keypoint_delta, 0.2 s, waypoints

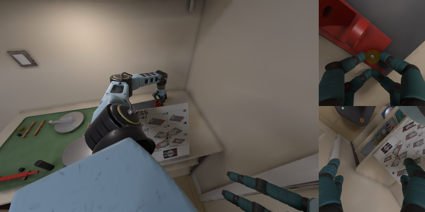R 197 281 1, -19 92 34, -82 -34 46, 112, tips 19 -66 131, 19 66 131, -19 66 131, -19 -66 131. L 11 585 626, 1 100 0, -80 0 60, 20, tips 20 19 130, 19 -17 131, -19 -5 130, -19 6 130. Base. Head 60 46. Camera 1438, 0 72 70, 100 0 0

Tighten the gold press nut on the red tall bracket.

R500500500t500500500i500500500m500500500r500500500 L501500500495500504504500497t500504500i500496500m500496500r500504500 B500500500
